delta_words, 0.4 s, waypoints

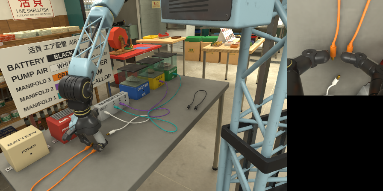R -251 485 619, -5 98 17, -86 -13 50, 20, tips 0 -22 158, 30 125 157, 0 20 160, -30 125 157. Base. Camera 517, -3 41 91, 100 8 0

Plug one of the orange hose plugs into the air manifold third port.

R right 3 down 24 near 2 tipaway 0 open 1t500500500i500499501m500500500r500499501 B500500500
